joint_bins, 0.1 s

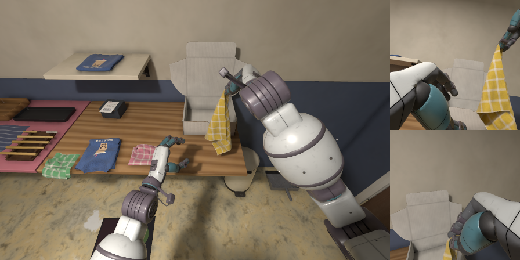R joints 51 28 -28 128 3 -88 79, 724 -125 1180, 58 35 -74, 76 -56 33, 0, tips 21 48 154, 30 64 155, 6 60 155. L joints 5 9 -13 122 11 -18 35, 618 48 960, 66 -60 -45, -71 -29 -64, 59, tips 21 -18 154, 30 -98 155, 6 -98 155. Torso joints 524. Base. Head 0 43. Camera 165 0 1504, 73 0 -68, 0 -100 0

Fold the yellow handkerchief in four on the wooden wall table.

128 129 122 128 119 131 124 0 128 128 128 128 128 128 128 128 128 128 128 128 128 128 128 128 127 128 128 128 128 128 128 128 128 128 128 128 128 128 128 128
